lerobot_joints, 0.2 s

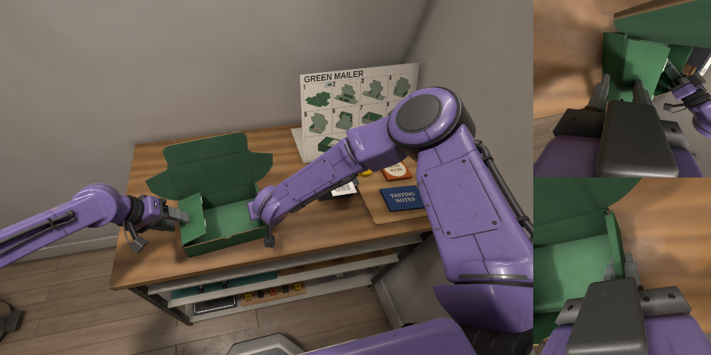R joints 105 16 39 105 -118 -50 124, 520 -83 804, 50 4 -87, 7 -100 -1, 13. L joints 81 61 78 109 -68 -50 55, 489 152 870, 15 -53 -83, 2 -84 54, 44. Torso joints 769. Base. Head -12 52. Camera 122 -15 1478, 60 -13 -79, -21 -98 0
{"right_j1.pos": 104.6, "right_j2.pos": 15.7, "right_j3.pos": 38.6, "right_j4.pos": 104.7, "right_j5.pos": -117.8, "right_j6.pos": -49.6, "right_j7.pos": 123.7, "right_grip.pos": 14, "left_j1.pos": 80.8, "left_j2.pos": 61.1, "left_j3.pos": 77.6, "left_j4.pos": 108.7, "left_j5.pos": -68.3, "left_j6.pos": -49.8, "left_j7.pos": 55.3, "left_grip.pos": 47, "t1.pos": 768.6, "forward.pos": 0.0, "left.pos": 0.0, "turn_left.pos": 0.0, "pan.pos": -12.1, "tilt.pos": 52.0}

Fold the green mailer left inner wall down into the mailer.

{"right_j1.pos": 103.1, "right_j2.pos": 15.9, "right_j3.pos": 38.6, "right_j4.pos": 104.3, "right_j5.pos": -121.5, "right_j6.pos": -50.7, "right_j7.pos": 126.8, "right_grip.pos": 4, "left_j1.pos": 84.6, "left_j2.pos": 54.6, "left_j3.pos": 73.7, "left_j4.pos": 111.5, "left_j5.pos": -86.4, "left_j6.pos": -55.1, "left_j7.pos": 76.9, "left_grip.pos": 47, "t1.pos": 768.8, "forward.pos": 0.0, "left.pos": 0.0, "turn_left.pos": 0.0, "pan.pos": -12.1, "tilt.pos": 52.0}
